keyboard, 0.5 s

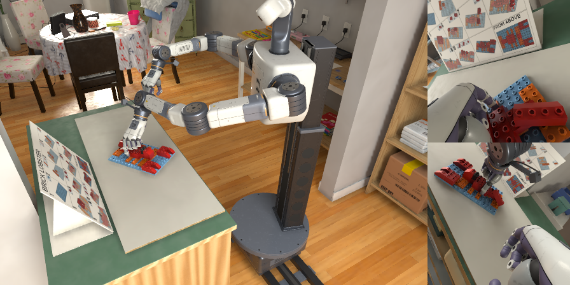R -299 762 1443, 0 100 0, -51 0 -86, 21, tips 17 22 107, 17 72 108, 6 44 74, -10 40 66, -21 39 60. L -356 848 1133, -2 100 -1, 42 2 91, 41, tips 14 -8 124, 15 -85 125, 6 -44 68, -10 -41 60, -21 -40 54. Base. Camera 888, 0 58 81, 100 1 0

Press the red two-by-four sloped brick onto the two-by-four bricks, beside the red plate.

L> r29 z8 thumb 0 4 1 index 0 -4 0 middle 0 0 5 ring 0 0 3 little 0 1 4
